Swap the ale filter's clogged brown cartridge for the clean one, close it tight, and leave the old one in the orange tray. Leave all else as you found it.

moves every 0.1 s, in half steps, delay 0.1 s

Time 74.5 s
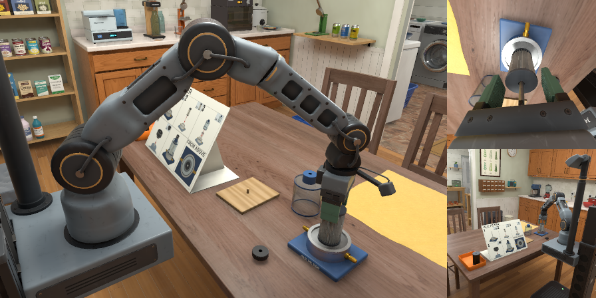C528 R560627404500600500447500415068e488532398

R499432504500498500500
R498416513
R497416532500494500500
R496430554500488500500
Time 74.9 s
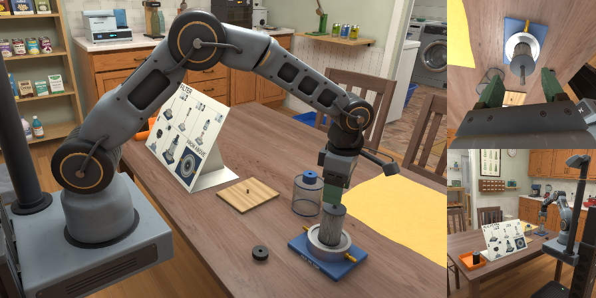C528 R560613406500600500447500415068e483527399

R493452579500482500500
R491472595502480501500
R492488603502478501500
R492502600500478500500
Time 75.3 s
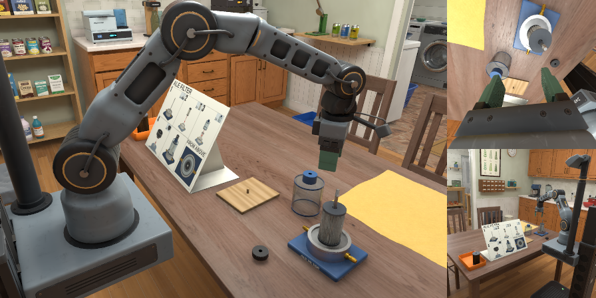C528 R559601422500600500458500409068e480525405

R492522593500480500500
R494542580500484500500
R496566556500488500500
R497576535500492500500
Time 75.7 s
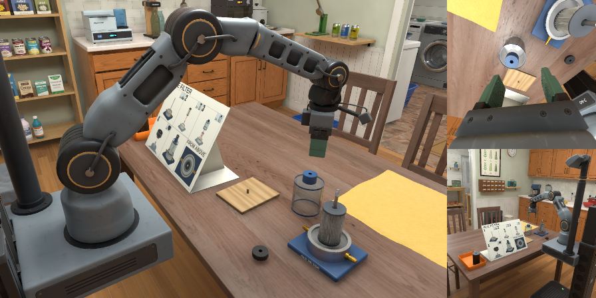C528 R557606442500600500472500404068e482529414

R497566515
R499544504
R500522500
hold
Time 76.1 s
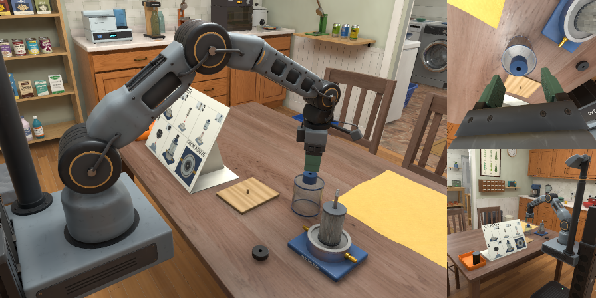C528 R557620447500600499476499403068e486535417

R501500498
hold
hold
hold
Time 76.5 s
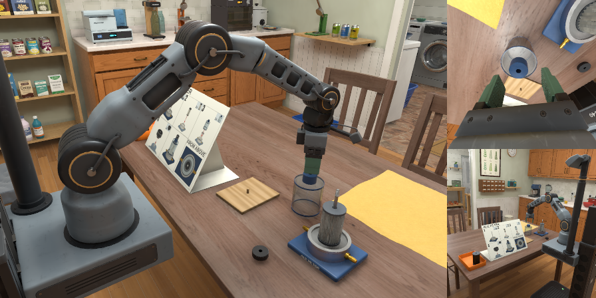C528 R557621447500600500476500403068e486535417

R499514504500500500486
R501528508
R501538508
R501540506
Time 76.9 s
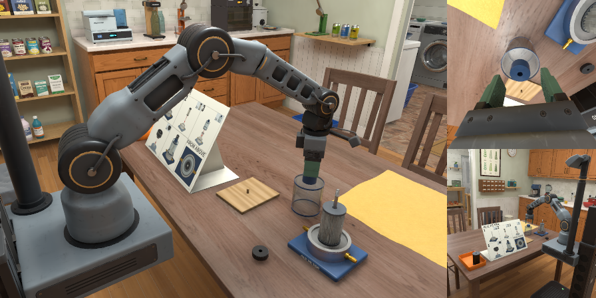C528 R557625448500600500476500403061e487537418

R500534503
R500528500
R501514498
hold
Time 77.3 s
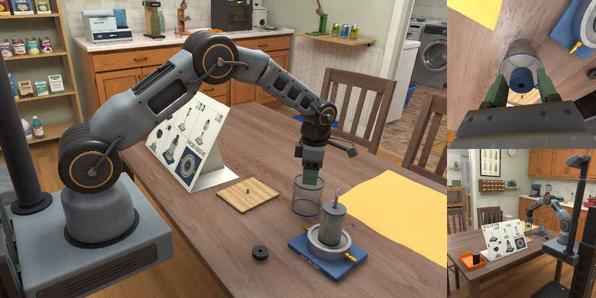C528 R557632448500600500476500403054e489540419

R500500500
hold
R500500500500500500460
R500500500500500500460
R500500500500500500460
hold
R500500500500500500460
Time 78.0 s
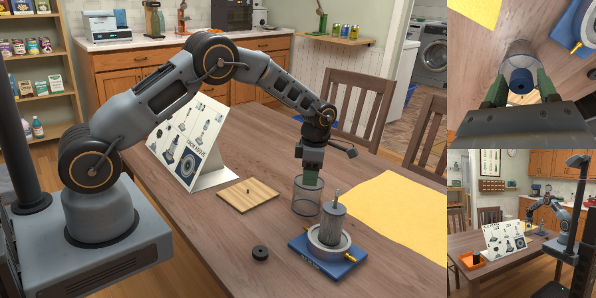C528 R557632448500600500476500403051e489540419

R500500500500500500460
R500500500500500500490
R500500500500500500490
R500496500500500500490
R500480500
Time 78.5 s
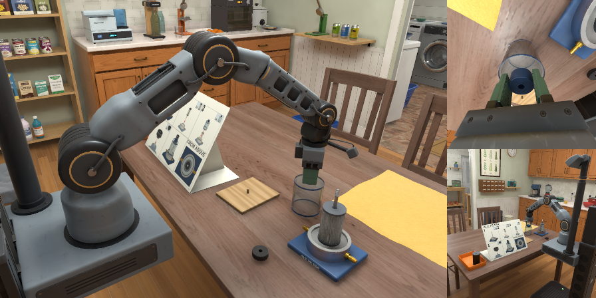C528 R557632448500600500476500403039e489540419

R500460500
R500436500
R500416500
R499402494
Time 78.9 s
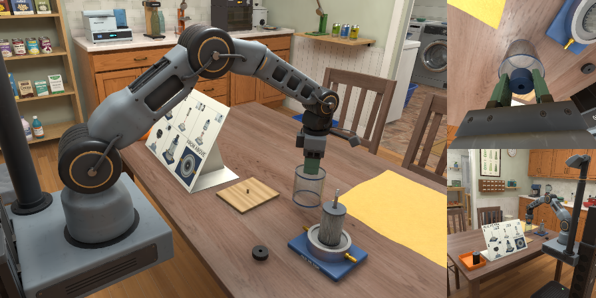C528 R557621448500600500476500403039e487537418

R501394486502504501500
R502400467502508501500
R505406449500510500500
R506420430500514500500
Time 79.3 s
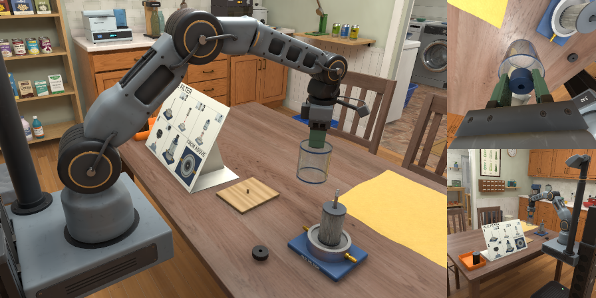C528 R558599443500600501472500404039e481529414

R507432416500516500500
R508444407499518502500
R508448404499520502500
R508450407498520499500
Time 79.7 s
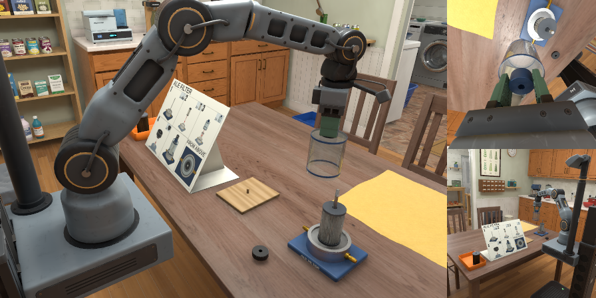C528 R559585424499600500460500409039e478523406

R506454413498518499500
R506474430500514500500
R506494447500510500500
R502514470500506500500
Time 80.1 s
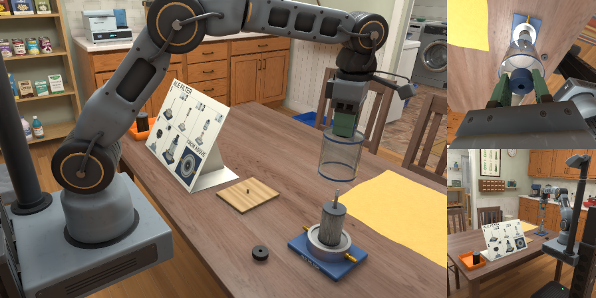C528 R560577407500600501448500414039e476521399

R501528488
R500522497
hold
hold
